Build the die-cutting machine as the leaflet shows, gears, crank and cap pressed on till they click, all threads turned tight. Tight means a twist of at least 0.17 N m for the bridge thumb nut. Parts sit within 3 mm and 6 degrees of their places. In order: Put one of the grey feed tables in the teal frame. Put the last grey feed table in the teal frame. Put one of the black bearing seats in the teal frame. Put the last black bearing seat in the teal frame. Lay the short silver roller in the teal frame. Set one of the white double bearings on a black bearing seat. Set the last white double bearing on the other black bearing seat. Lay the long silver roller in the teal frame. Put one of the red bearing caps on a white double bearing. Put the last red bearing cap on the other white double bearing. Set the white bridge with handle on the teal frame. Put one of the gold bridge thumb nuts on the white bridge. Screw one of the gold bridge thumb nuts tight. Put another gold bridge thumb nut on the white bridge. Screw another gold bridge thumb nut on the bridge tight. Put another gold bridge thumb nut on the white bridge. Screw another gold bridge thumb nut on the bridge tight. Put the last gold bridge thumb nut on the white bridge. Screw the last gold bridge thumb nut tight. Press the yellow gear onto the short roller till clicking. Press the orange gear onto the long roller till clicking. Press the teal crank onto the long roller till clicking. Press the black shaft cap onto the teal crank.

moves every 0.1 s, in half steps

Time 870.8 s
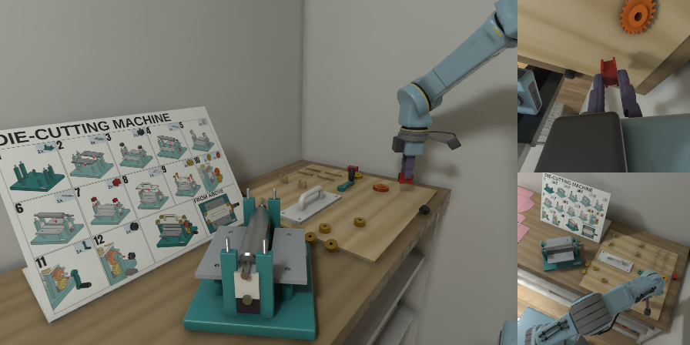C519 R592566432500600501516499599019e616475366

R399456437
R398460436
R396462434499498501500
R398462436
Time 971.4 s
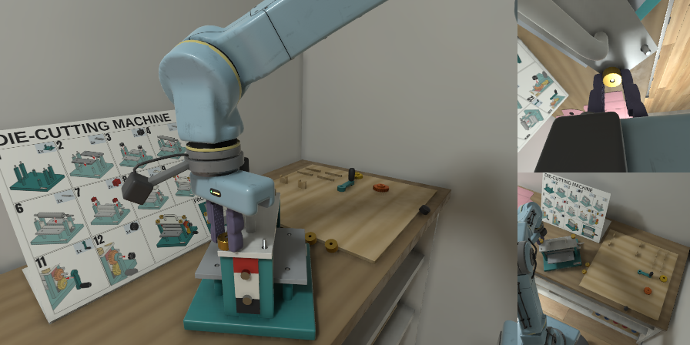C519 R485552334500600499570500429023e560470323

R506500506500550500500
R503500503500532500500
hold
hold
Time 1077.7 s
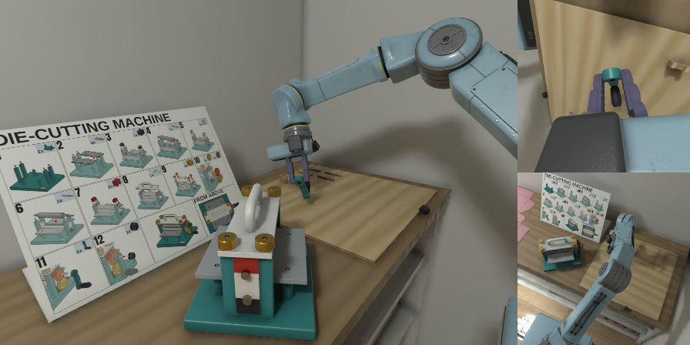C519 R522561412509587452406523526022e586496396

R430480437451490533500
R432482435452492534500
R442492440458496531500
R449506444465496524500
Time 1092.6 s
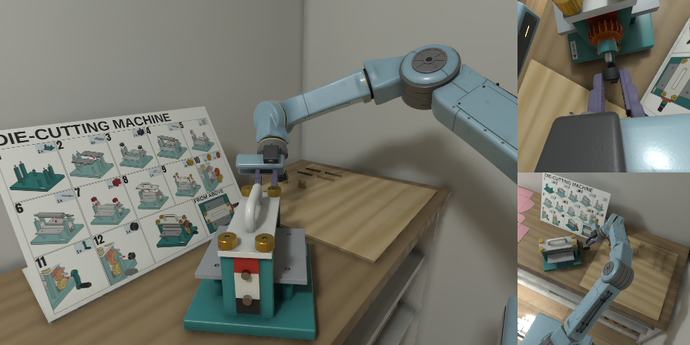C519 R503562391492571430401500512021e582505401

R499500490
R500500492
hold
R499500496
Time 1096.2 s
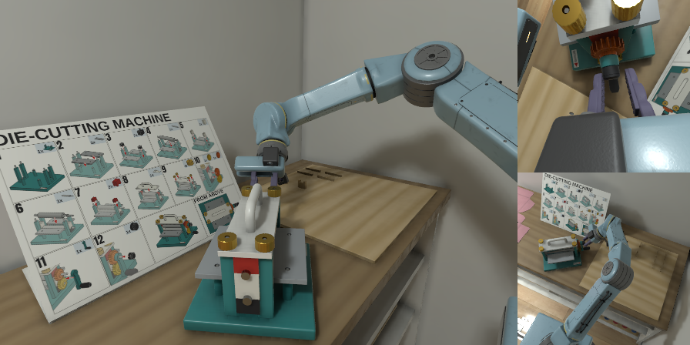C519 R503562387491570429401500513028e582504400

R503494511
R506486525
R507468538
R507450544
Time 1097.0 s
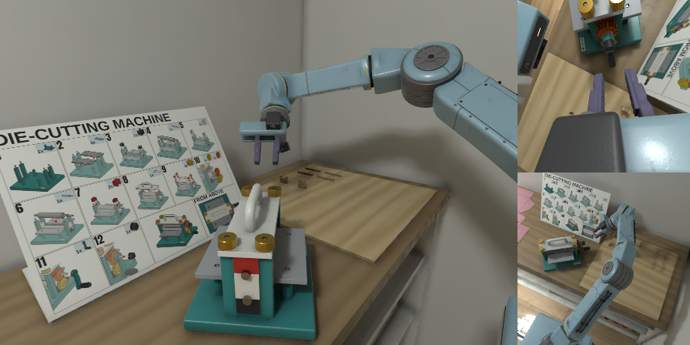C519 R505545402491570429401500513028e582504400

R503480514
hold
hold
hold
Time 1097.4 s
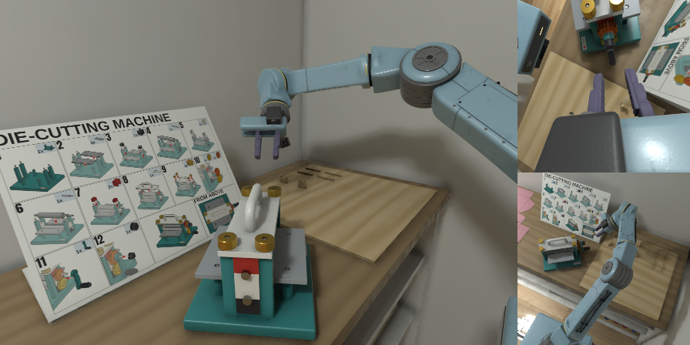C519 R505543403491570429401500513028e581504400

hold
hold
hold
hold
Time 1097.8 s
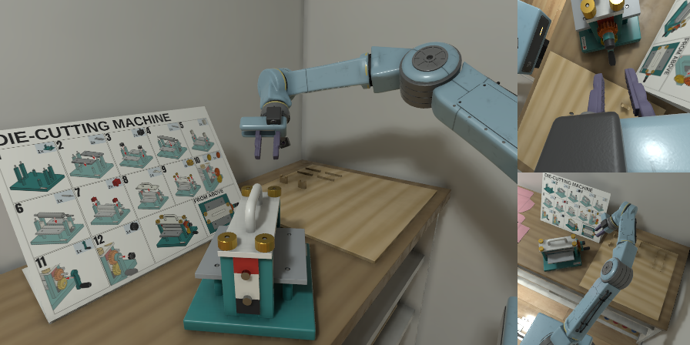C519 R505543403491570429401500513028e581504400

done
